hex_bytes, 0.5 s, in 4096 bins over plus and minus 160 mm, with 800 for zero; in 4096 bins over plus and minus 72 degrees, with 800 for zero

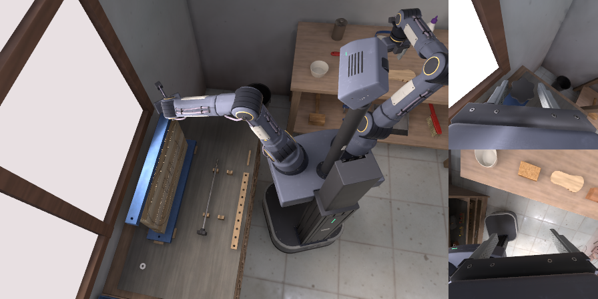R 631 1117 986, 0 100 0, 98 0 19, 110. L -358 1093 809, -32 68 66, 90 0 43, 62. Base. Camera 1517, -8 89 45, 100 9 0

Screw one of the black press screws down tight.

8008008008008008000007EE7FB7F18015A68026F0800800800
